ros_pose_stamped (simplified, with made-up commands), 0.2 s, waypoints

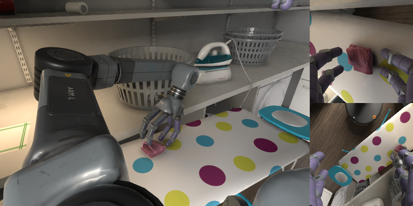R 446 -53 466, 0 0 -100, 0 100 0, 151, tips 22 -87 176, 22 87 176, -22 87 176, -22 -87 176. L 576 295 2, -38 35 -86, 64 -57 -52, 79, tips 22 49 176, 22 -50 176, -22 -50 176, -22 50 176. Camera 15 187 464, 86 17 -47, 19 -98 -1
right_pose: {position: {x: 0.4463, y: -0.0530, z: 0.4656}, orientation: {x: 0.000, y: 1.000, z: 0.000, w: 0.001}}
right_gripper: {position: 0.1513}
right_thumb: {thumb_x: 0.0221, thumb_y: -0.0874, thumb_z: 0.1760}
right_index: {index_x: 0.0221, index_y: 0.0872, index_z: 0.1761}
right_middle: {middle_x: -0.0221, middle_y: 0.0872, middle_z: 0.1761}
right_ring: {ring_x: -0.0221, ring_y: -0.0872, ring_z: 0.1761}
left_pose: {position: {x: 0.5761, y: 0.2952, z: 0.0016}, orientation: {x: -0.879, y: -0.393, z: 0.107, w: 0.247}}
left_gripper: {position: 0.0793}
left_thumb: {thumb_x: 0.0220, thumb_y: 0.0489, thumb_z: 0.1755}
left_index: {index_x: 0.0221, index_y: -0.0496, index_z: 0.1762}
left_middle: {middle_x: -0.0221, middle_y: -0.0496, middle_z: 0.1760}
left_ring: {ring_x: -0.0221, ring_y: 0.0497, ring_z: 0.1758}

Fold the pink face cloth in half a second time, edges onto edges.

right_pose: {position: {x: 0.4491, y: -0.0524, z: 0.4649}, orientation: {x: 0.000, y: 1.000, z: 0.000, w: 0.000}}
left_pose: {position: {x: 0.5803, y: 0.2929, z: -0.0013}, orientation: {x: -0.878, y: -0.392, z: 0.113, w: 0.249}}
left_gripper: {position: 0.0961}
left_thumb: {thumb_x: 0.0220, thumb_y: 0.0610, thumb_z: 0.1757}
left_index: {index_x: 0.0221, index_y: -0.0476, index_z: 0.1757}
left_middle: {middle_x: -0.0221, middle_y: -0.0478, middle_z: 0.1754}
left_ring: {ring_x: -0.0221, ring_y: 0.0562, ring_z: 0.1758}
